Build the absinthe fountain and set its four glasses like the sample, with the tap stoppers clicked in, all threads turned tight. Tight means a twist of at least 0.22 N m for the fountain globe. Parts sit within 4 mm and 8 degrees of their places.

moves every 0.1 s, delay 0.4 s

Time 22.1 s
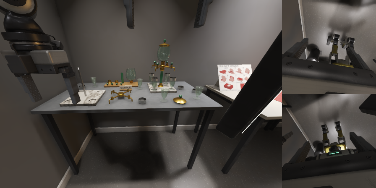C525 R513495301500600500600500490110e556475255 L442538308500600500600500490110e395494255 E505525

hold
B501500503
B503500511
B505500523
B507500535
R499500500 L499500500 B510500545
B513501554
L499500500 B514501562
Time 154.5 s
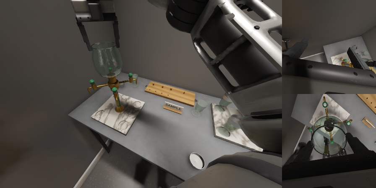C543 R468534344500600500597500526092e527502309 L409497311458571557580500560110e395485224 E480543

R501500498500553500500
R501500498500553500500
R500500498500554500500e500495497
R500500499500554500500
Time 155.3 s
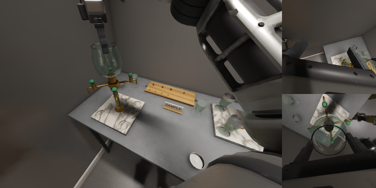C543 R468534344500600500524500403092e528499308 L409497311458571557580500560110e395485224 E480543

hold
hold
hold
hold
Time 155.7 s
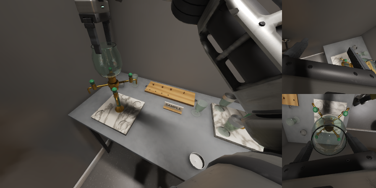C543 R468534344500600500487500401092e528498307 L409497311458571557580500560110e395485224 E480543

R499499499
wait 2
R499499499500500500512
hold
R500499499
hold
R501500501500488500500
R500500500500467500500e499500500
R500500500500452500500
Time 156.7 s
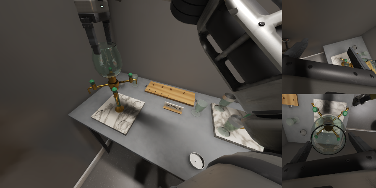C543 R468534344500600500487500401104e527498307 L409497311458571557580500560110e395485224 E480543

R500500500500447500500
R500501500500447500500
R500501501500447500500e499502501
R500500500500446500500
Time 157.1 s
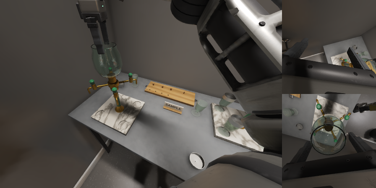C543 R468534344500600500518500402104e527498307 L409497311458571557580500560110e395485224 E480543

R500499500500446500500
R500500500500446500500
R500501500500446500500e500502502
R500501500500446500500
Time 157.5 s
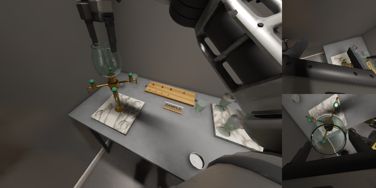C543 R468534344500600500583500444104e527499308 L409497311458571557580500560110e395485224 E480543

R500499500500447500500
R500500500500447500500
R500500500500446500500e499501500
R501500500500446500500
